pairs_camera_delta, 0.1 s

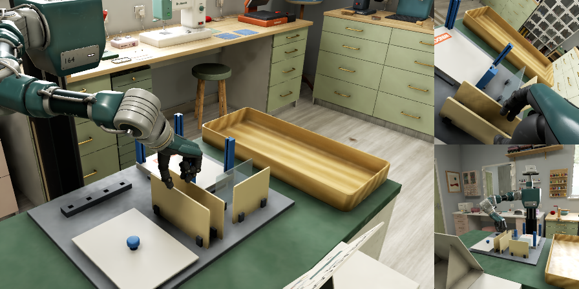R -88 78 902, -3 88 47, 70 -32 64, 29, tips 15 25 124, 23 70 125, 6 69 125, -10 40 66, -21 39 59. Base. Camera 650, 3 -88 -47

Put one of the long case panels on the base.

position x=-1 y=+7 z=+4 grip=-7 thumb thumb_x=+0 thumb_y=+3 thumb_z=+0 index index_x=+0 index_y=-4 index_z=+0 middle middle_x=+0 middle_y=-4 middle_z=+0 ring ring_x=+0 ring_y=+0 ring_z=+0 little little_x=+0 little_y=+0 little_z=-1
